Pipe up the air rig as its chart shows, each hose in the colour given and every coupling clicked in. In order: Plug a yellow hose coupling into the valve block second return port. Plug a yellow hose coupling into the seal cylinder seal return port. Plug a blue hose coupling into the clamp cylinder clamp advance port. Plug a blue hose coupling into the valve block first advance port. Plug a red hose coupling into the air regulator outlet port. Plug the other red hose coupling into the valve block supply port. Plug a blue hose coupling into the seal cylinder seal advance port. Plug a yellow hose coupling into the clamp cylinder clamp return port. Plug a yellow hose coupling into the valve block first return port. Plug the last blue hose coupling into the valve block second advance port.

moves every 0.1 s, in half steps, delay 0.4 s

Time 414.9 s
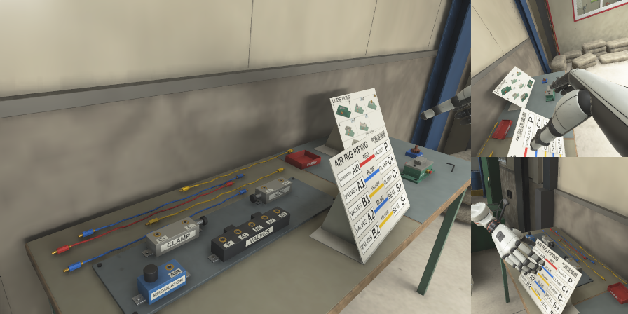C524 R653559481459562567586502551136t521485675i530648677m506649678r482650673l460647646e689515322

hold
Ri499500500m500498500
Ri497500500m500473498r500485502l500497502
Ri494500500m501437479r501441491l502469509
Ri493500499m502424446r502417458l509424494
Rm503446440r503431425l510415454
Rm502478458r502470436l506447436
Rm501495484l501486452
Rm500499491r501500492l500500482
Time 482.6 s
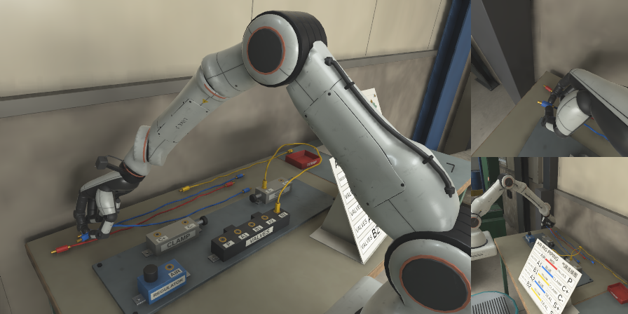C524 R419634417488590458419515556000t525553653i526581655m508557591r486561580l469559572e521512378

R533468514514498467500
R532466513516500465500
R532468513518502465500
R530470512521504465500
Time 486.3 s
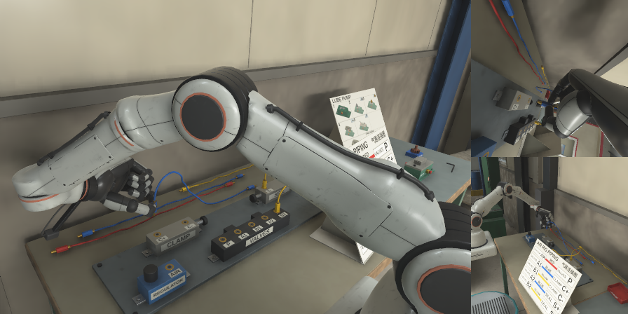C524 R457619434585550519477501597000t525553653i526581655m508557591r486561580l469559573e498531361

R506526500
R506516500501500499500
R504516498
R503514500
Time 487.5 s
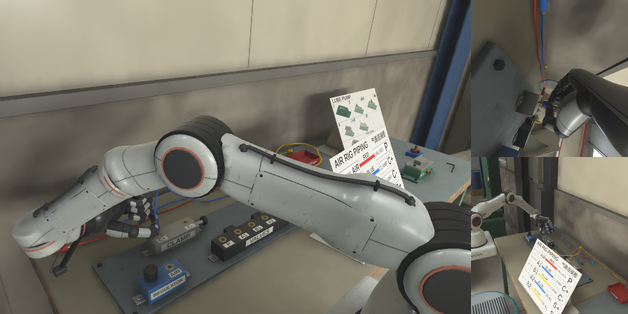C524 R458634433590537523478494597000t523553653i526582655m508557591r486561580l469559573e491549361

R509486503
R509490503
hold
R504500501
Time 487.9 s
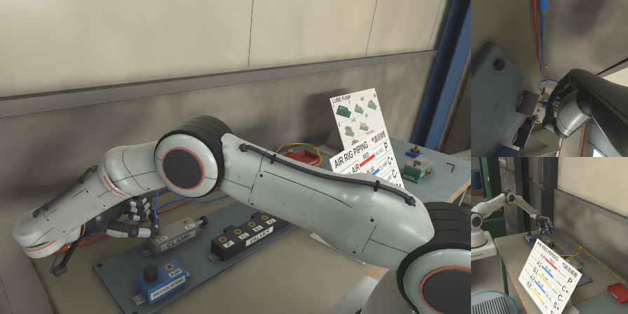C524 R458633433590537523478495597000t524553653i526581655m508557591r486561580l469559573e492549361

R503504500
R503510500
R503510500
R503508500
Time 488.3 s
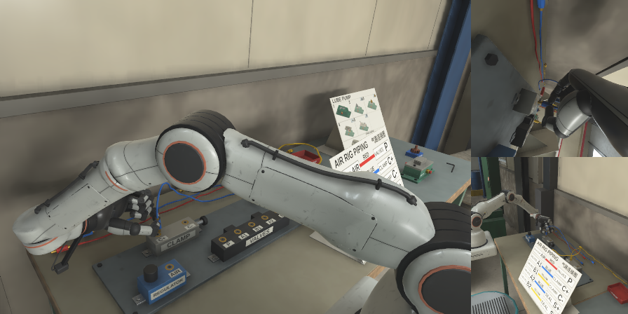C524 R459632433590536522478495597000t524553653i526581655m508557591r486561580l469559573e492547361

hold
hold
hold
hold
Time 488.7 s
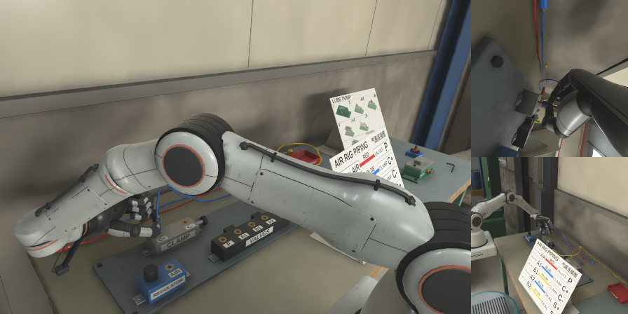C524 R459633433590536523478495597000t524553653i526581655m508557591r486561580l469559573e492548361

hold
R506496500
R504488498
R500486494
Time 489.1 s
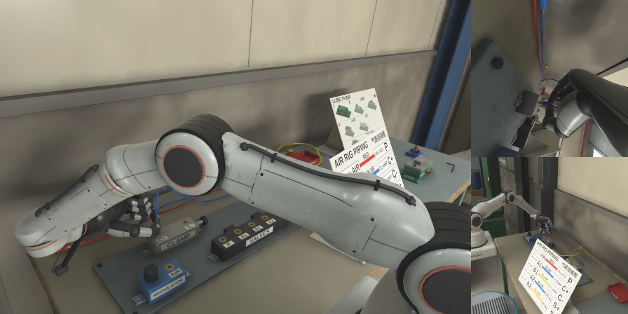C524 R459633433590537523478494597000t523553653i526581655m508557591r486561580l469559573e492548361

R494490492
hold
R501500499
R503506500
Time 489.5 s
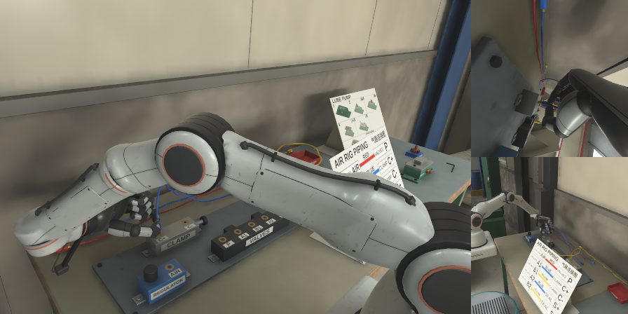C524 R459633433590536522478495597000t524553653i526581655m508557591r486561580l469559573e492548361

R503510500
R503510500
R503508500
hold
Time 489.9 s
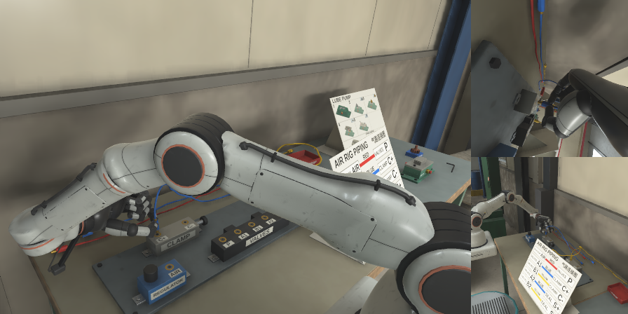C524 R458632432590536522478495597000t524553653i526581655m508557591r486561580l469559573e492548361

hold
hold
R503508500507500501500
R504514498514500502500
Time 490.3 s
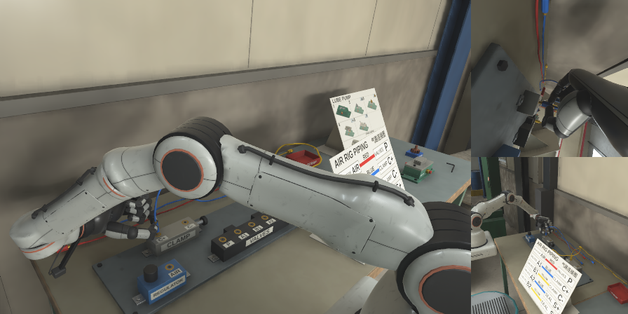C524 R458634432590536523478495597000t524553653i526581655m508557591r486561580l469559573e491550361

R504512498
R506508500
R504508501501500499500
hold
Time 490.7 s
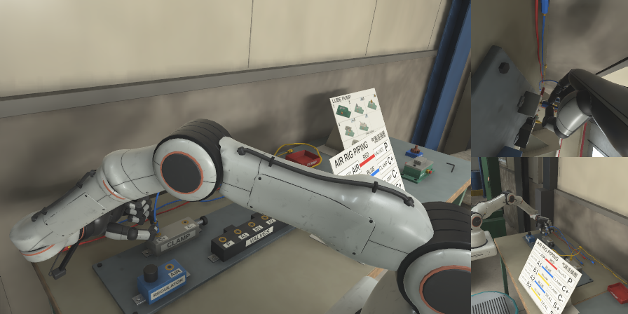C524 R458635432590536524478491597000t523553653i526581655m508557591r486561580l469559572e491550361

R506506500
hold
Rt504515493i503485492
R507502501496500499500t501505498i501495498
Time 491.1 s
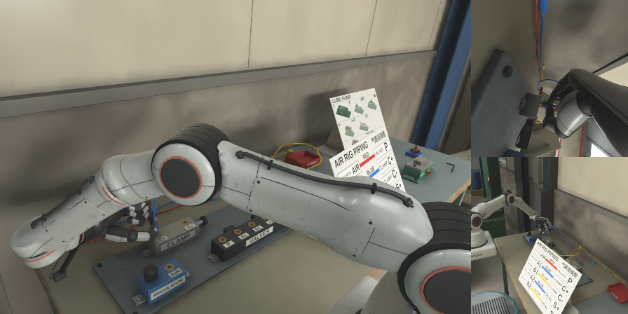C524 R457635432590536525478488597000t522553653i526581655m508557591r486561580l469559573e491552360

R507498501493500499500t500499500i500501500
Rt500498500
R506498500497500497500t500498500i500502500
R504498501490500496500t500498500i499502500
R504500504484500496500t500497500i499503500
R506500505489500498500r501500500l499500500
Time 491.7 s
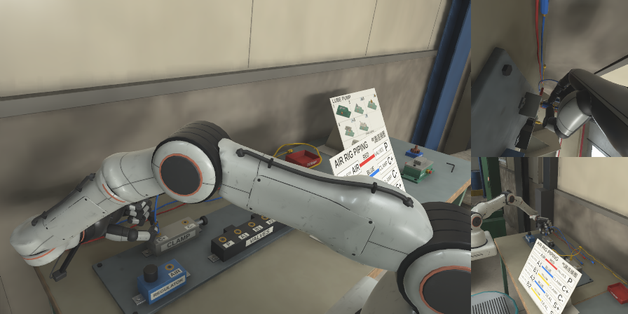C524 R458635433590536524478490597000t522553653i526582655m508557591r486561580l469559572e491551360

Rt501497500m500501504r501499502l500499502
Rt502498501m501501508r500500505l499500504
Rt502498501i500501501m501501508r499498505l501499506
Rt502503501i500499501m501504511r499497512l502497510
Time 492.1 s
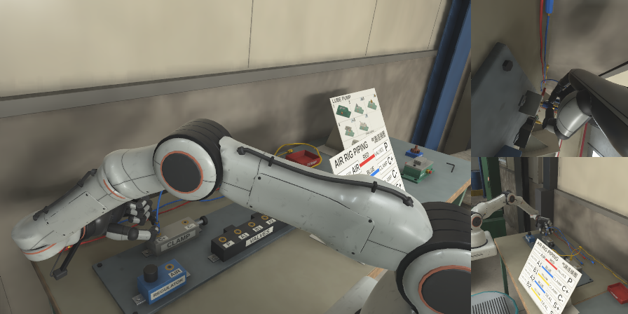C524 R458635433591536522477498597000t522550653i525585656m508557591r486561580l469559573e491550361

Rt501506501i500496501
Rm500503505
Rt500504500i501495500
Rt501502498i501496498
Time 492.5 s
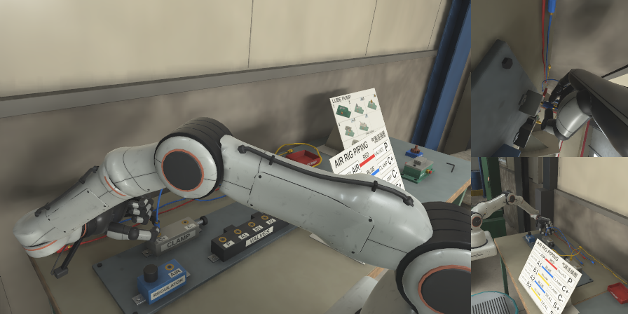C524 R459635433591536521477500597004t523547654i525586656m509558598r486560584l468559577e491550362

Rt502511494i503488493m500500496r500500497l500500497
Rt503519489i504481488r500500496l501500496
Rt503521488i504479487m500500495r500500496
R501500499501500501500t502521489i502479488m500500495r500500496l501501496
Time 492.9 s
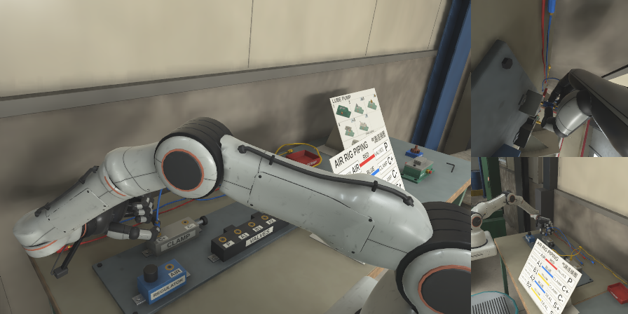C524 R458635433591536521477500597000t524551655i525584658m509562605r486557594l470556584e491550362

R500506497511500500500r500500496
R500510497521500498500m500500496r500501496l501501497
R503516497523500499500t504520489m500500496r500501496l500501497
R506520497520500502500
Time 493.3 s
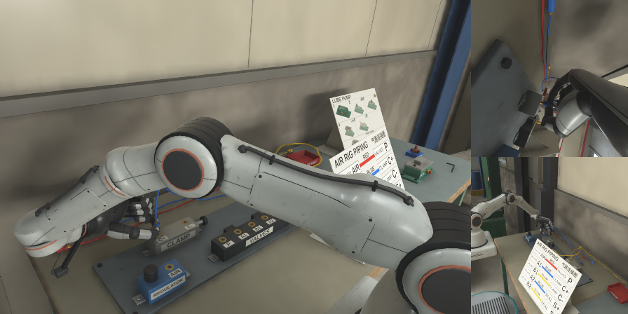C524 R459635433591536521478499597000t525553653i528582656m509562601r486557590l470556581e491550362

R508520497516502506500t507520489m500500496r500501496l500501497
R510520498514502508500
R508518497513500501500m500501497r499501497l500501497
R506520497508500491500
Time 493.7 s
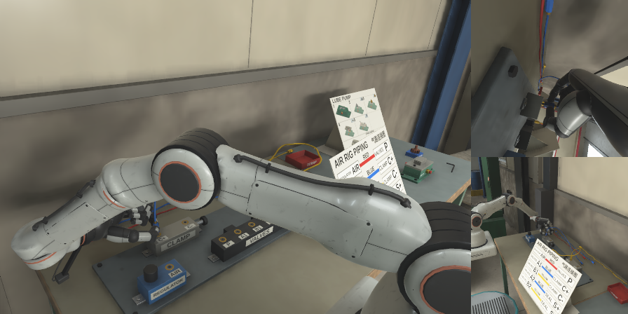C524 R458636433591533525478487597000t520554653i528581655m509562595r486558585l470557577e490555360

R506520500495500487500t511519490m500502498r499502498l500501499
R507518501485500489500
R507514501491500495500
R507514501501502499500
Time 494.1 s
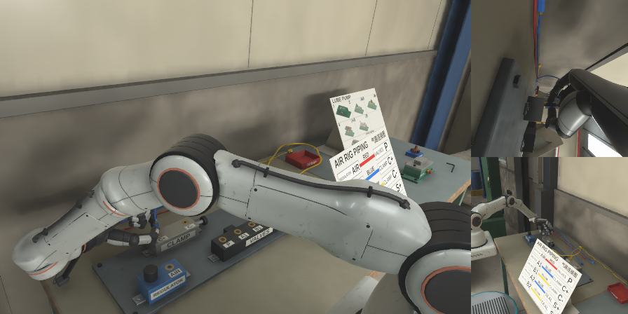C524 R458638433589534530478474594000t516555653i528581655m509563591r486559581l469559573e489558359

R507514498503502500500
hold
hold
R506506500490500493500
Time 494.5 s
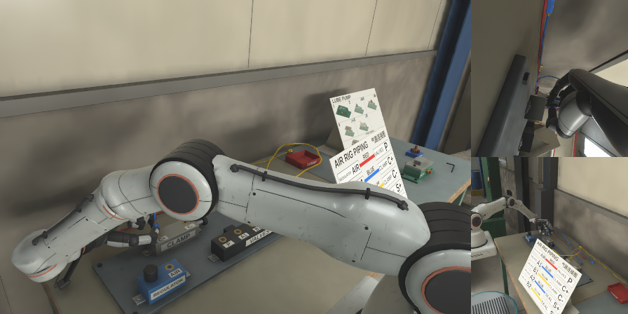C524 R458638433590532528477480595000t515555653i528581655m509564589r485560580l469559572e489558360

R504498501480502492500
R504494501479502494500
R503492500480500495500
R503492500487500496500
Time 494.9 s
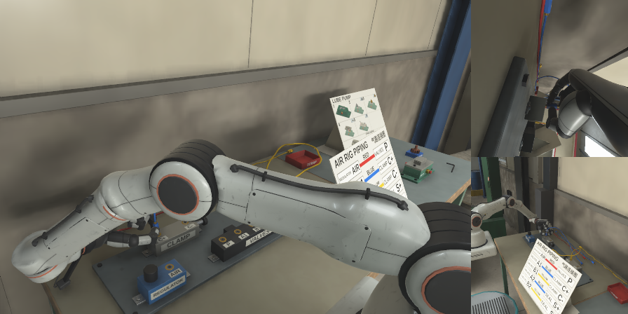C524 R458638433590533529478478595000t515555653i528581655m509564589r485560580l469559572e489558360

hold
hold
R503496500499500501500
Rt506520489r500501499
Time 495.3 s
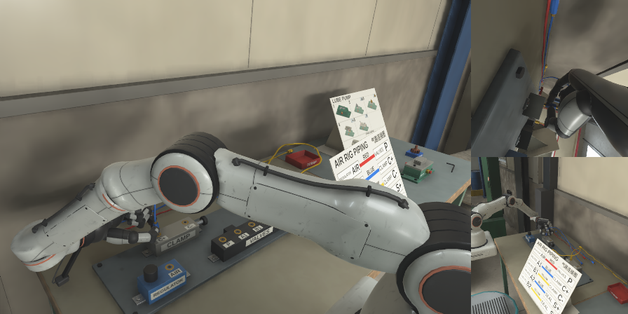C524 R458637433592532524477493597000t519554653i528581656m509564589r485560580l469559572e490555361

hold
hold
R501502499
R501506499
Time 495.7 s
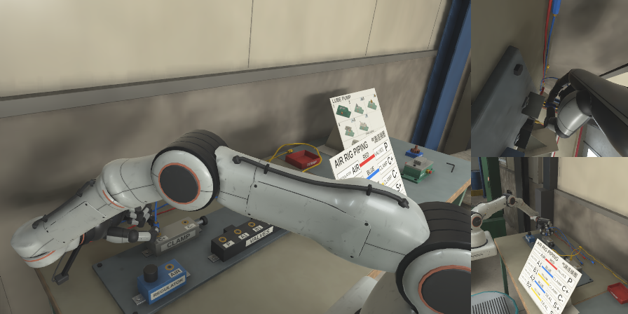C524 R458637433592532523478495597000t520554653i528581656m509564589r485560580l469559572e490554361

R503510500
R503514500
hold
R504512498
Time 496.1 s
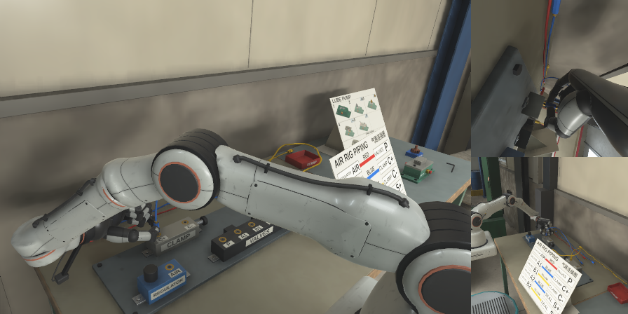C524 R458637433592533523478495597000t519554653i528581656m509564589r486561579l469559572e490555361

hold
hold
R504504498t505510495i500489494
R504500498t501500500i500499500
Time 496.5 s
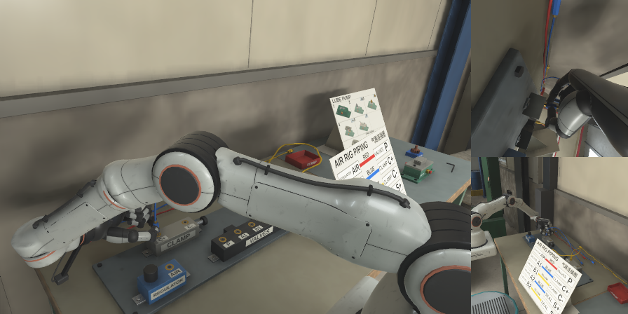C524 R458638433591533523477495597000t517554653i528581656m509564589r486561579l469559572e490555361

R504498498t500499500i501501500
R506498500t500499500i501502500
Rt500499499i500502499
Rt500498500i500502500
Rt504494500i499505500m500498506r500498505l501497503
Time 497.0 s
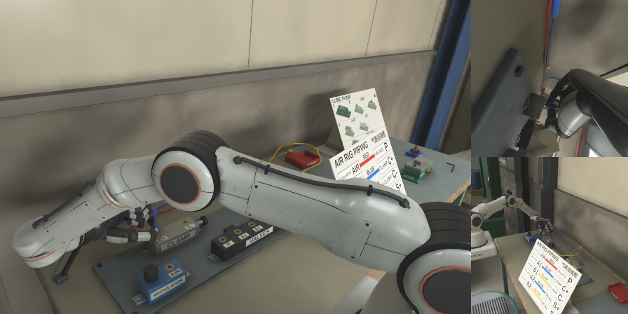C524 R458638433592533523477495597000t517553653i527582656m509564589r486561579l469559572e490555361

R503496500t506494501i498504500m500497510l500498504
R504490501494500503500i498502500m500497511r500496506l501497508
R504482501490500505500t503499501m500500509r500499508l500499505
R504484501493500505500t502500501i499500501m500501506r500499506
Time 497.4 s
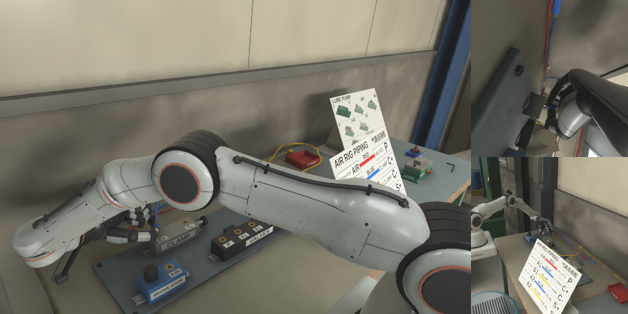C524 R458638433592533523477495597002t517551653i528584656m509564589r486561579l469559572e490555361

Rr500501505l501500502
Rr500500503l501500502
Rr500500503l501500502
Rt500503500i500497500m499500501l501500503
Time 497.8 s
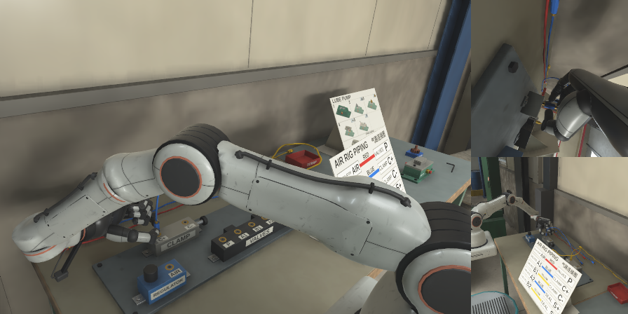C524 R458636433591535521477499597008t523546654i526588656m509561603r486557589l469556580e491550362

Rt500505500i500494500
Rm500500501
Rt501503500i501494500
Rt500502500i500499499
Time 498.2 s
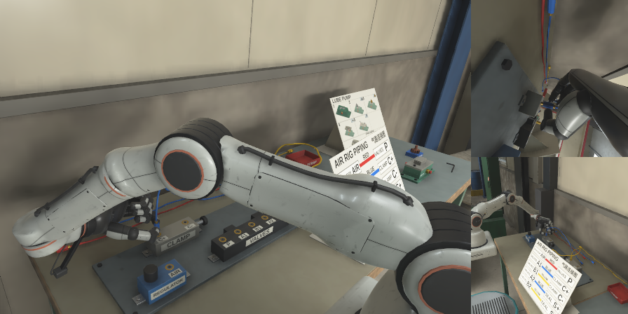C524 R458635433591536521477499597008t524546655i525588657m509562605r486557593l469556582e491550362

Rt501502498i501495497
Rt501510494i502487493m500500496r500500496l500500497
Rt502518490i504480489
R503500500t503521489i505479488m500500495r500500496l501501496
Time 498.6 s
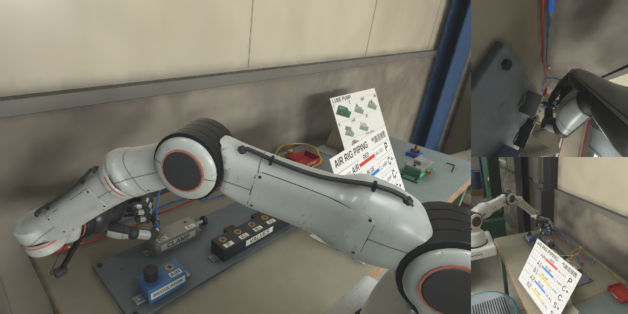C524 R458635433591536521477499597001t524550655i525583658m509562605r486557594l470556584e491550362

R503506497511500500500t503521489i505479488m500500495r500500496l501501496
R501512496521500498500i504479488r500500496
R503518497524500498500m500500496r500501496l500501497
R507522498521500503500t505521489m500500496r500501496l500501497
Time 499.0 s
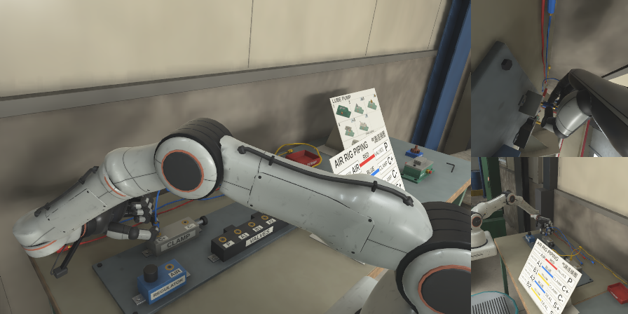C524 R458635433591536521477499597000t525552653i526581656m509562602r486557591l470556582e491550362

R510522498516502509500
R511520497513502512500t508521489m500500496r500501496l500501497
R510522495511500502500m500500496l500501497
R507522495510500490500
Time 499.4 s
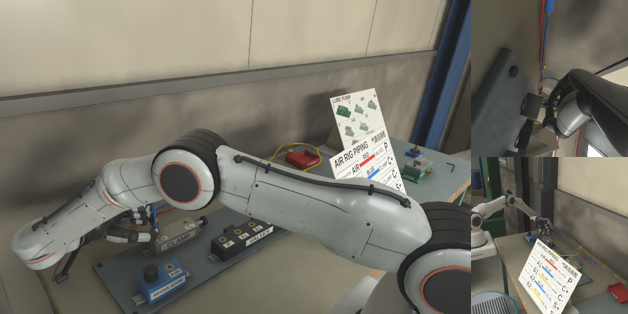C524 R458637433591533526478486596000t520552653i527580656m509562596r486557586l470558577e490556360

R506520500498500485500m500502498r499502498l500501498
R507516501485500489500
R510514501486500501500
R510512501492502509500
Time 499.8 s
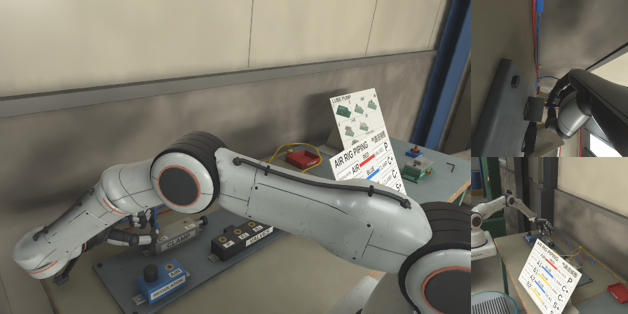C524 R458638433589536530479475594000t516554653i528580656m509562591r486558581l469559573e489558359

R508514500500502503500
R506514497507500493500
R506514497507500490500
hold
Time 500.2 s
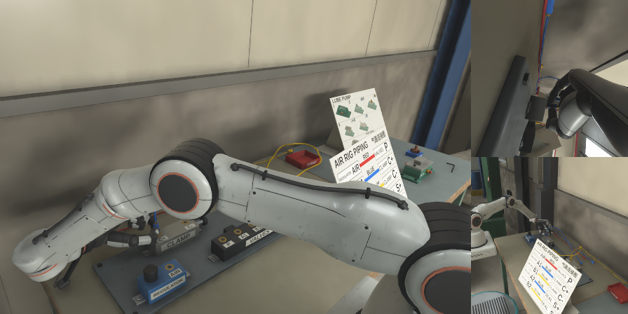C524 R458639433590534528477481596000t515554652i528580656m509564590r486560580l469560572e490557360

hold
R506506500490500493500
R504498501480500492500
R503494500477502492500
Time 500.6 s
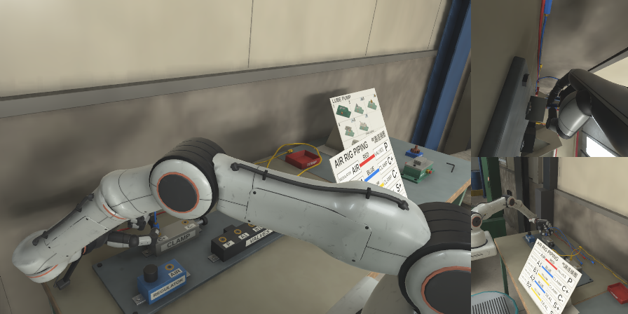C524 R458639433590534529478478595000t515554652i528580656m509564590r486560580l469560572e489558360

R503492500479502494500
R503494500487500496500
hold
R501496499
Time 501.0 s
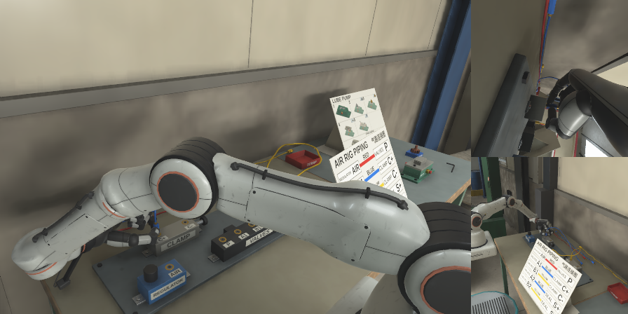C524 R458638433591533526477487597000t517553653i528580656m509564590r486560580l469560572e490556361

hold
Rt505515493i501484491r500501499
R503498500t502505498i500494497r500501500
R503500500t500499500i501500500r500499500
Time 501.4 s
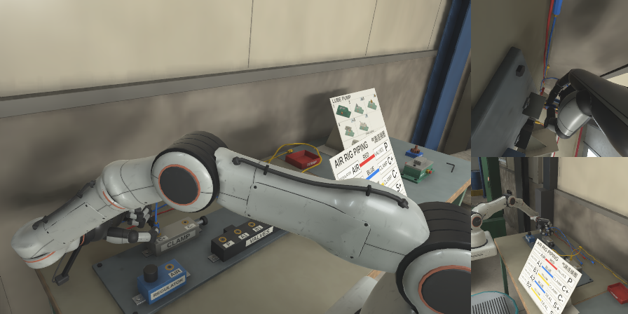C524 R458638433592532523477495597000t519553653i528580656m509564590r486560580l469560572e490555361

Ri502501500r500499500
Rt501499500i501502500
Rt501498500i500502500
Rt501495500i499505499m500499502r500500502l500499502
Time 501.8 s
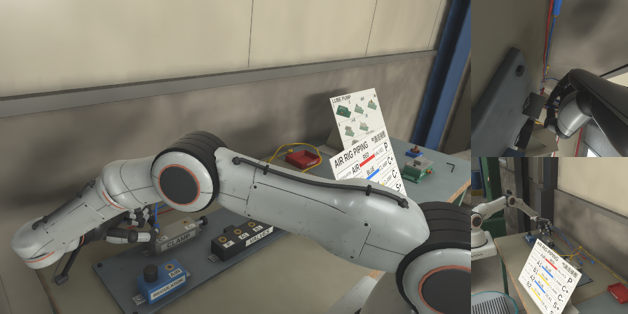C524 R458637433592532523477495597000t519552654i526580656m509564590r486561579l469560572e490555361

Rt503494500i498506499m500499508r500499505
R503496500499500501500t504497501i498504500m500499508l501497507
R504490501494500503500i498501501m500500509r500498509l502496506
R506484500490500507500m499499508l501498507
